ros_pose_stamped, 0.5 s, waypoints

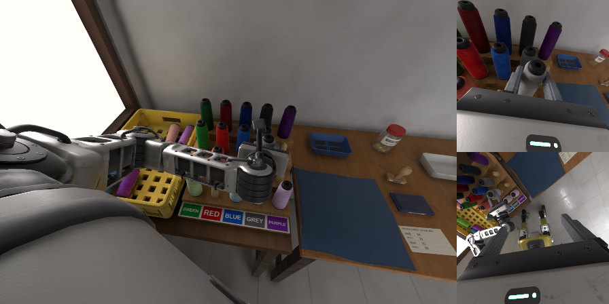R 396 -73 572, 0 0 -100, 0 -100 0, 110. L 459 151 222, 87 23 -43, 26 -96 1, 40. Base. Head 34 48. Camera 105 44 585, 56 37 -74, 56 -83 0
right_pose: {position: {x: 0.3963, y: -0.0734, z: 0.5715}, orientation: {x: -1.000, y: 0.000, z: 0.000, w: 0.001}}
right_gripper: {position: 0.1100}
left_pose: {position: {x: 0.4591, y: 0.1510, z: 0.2215}, orientation: {x: -0.838, y: -0.115, z: -0.529, w: 0.067}}
left_gripper: {position: 0.0400}
base: {forward: 0.0000, left: 0.0000, turn_left: 0.000}
head: {pan: 0.593, tilt: 0.837}

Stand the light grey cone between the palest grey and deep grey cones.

right_pose: {position: {x: 0.3962, y: -0.0733, z: 0.5715}, orientation: {x: -1.000, y: 0.000, z: 0.000, w: 0.001}}
left_pose: {position: {x: 0.4590, y: 0.1510, z: 0.1648}, orientation: {x: -0.839, y: -0.118, z: -0.528, w: 0.062}}
left_gripper: {position: 0.0309}
head: {pan: 0.592, tilt: 0.836}
